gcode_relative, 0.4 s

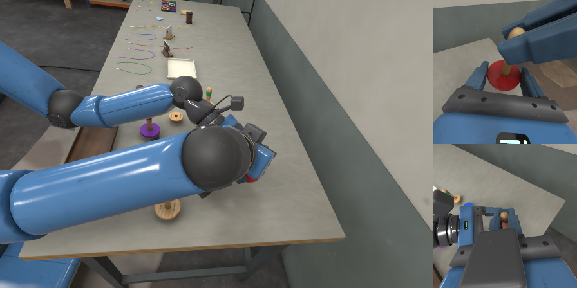R 811 126 219, 44 67 -60, 84 -54 0, 18. L 810 126 148, 76 -44 -47, -50 -87 0, 68. Camera 705 -186 558, 4 67 -74, 99 9 14

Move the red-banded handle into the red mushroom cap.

T1 G91 G1 X0.0 Y0.5 Z-6.0 A0.1 B-0.1 C-3.2 S0.0
T2 G91 G1 X-0.1 Y0.1 Z0.9 A-0.2 B-0.1 C0.0 S58.5
